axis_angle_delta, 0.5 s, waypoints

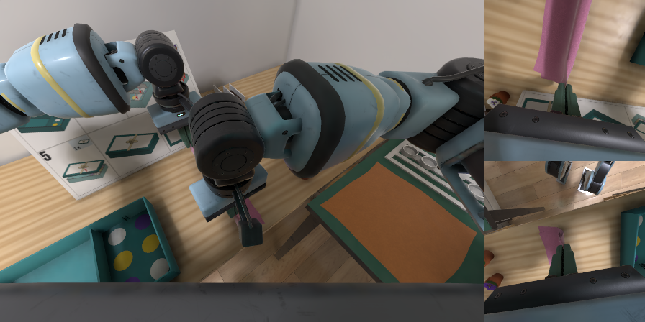R 350 18 87, 0 0 -100, -54 84 0, 2. L 538 141 86, 1 0 -100, -54 84 -1, 2. Base. Head 0 53. Camera 215 0 431, 60 0 -80, 0 -100 0

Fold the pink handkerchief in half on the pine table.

right position: -2.7 4.1 -5.8; rotation: 0.96 -0.11 0.25 0.2; gripper: 0.3
left position: -2.5 4.1 -5.8; rotation: -0.35 0.85 0.41 0.1; gripper: 0.3
base: 0.0 0.0 0.0
